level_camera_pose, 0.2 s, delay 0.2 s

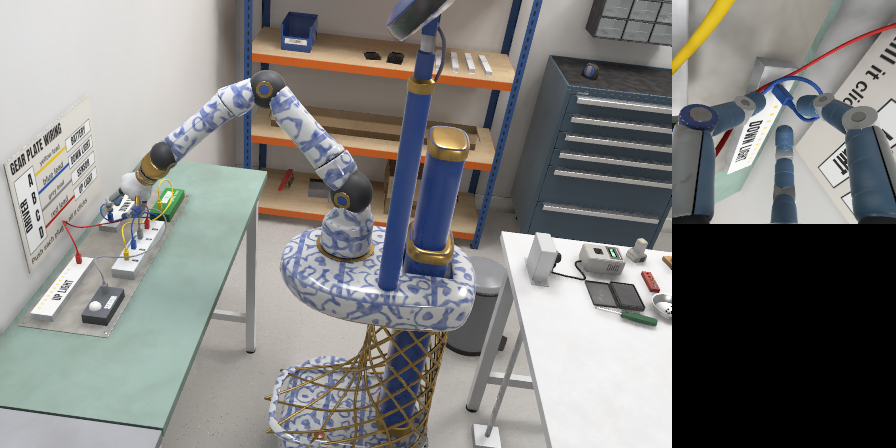R -538 970 1483, -61 78 14, -76 -62 19, 30, tips 0 -27 148, 19 11 147, -17 11 147. Base. Camera 1895, 5 55 84, 100 -9 0
R366743621439578514424438519030t500500500i500500500m500500500 B500500500

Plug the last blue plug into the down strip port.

R371735619440579514424438519016t500509497i492495497m508495497
